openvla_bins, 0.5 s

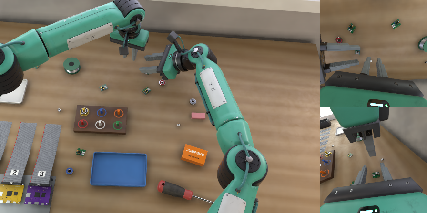R -46 -142 1119, -84 1 55, 30 -83 46, 41. L -101 -171 1107, -7 46 89, -95 -30 8, 19. Base. Camera 966, 6 -47 -88

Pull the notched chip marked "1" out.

130 134 136 128 129 130 94 128 128 128 128 128 128 45 128 128 128
